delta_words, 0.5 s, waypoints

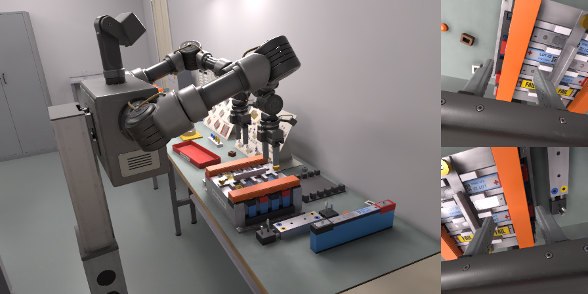R 146 505 1161, 0 100 0, 37 0 -93, 62. L 54 504 1393, 0 100 0, 37 0 -93, 62. Base. Camera 726, -3 36 93, 100 8 0

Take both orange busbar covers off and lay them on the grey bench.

R left 29 down 83 near 14 tipaway 0 L left 29 down 83 near 14 tipaway 0
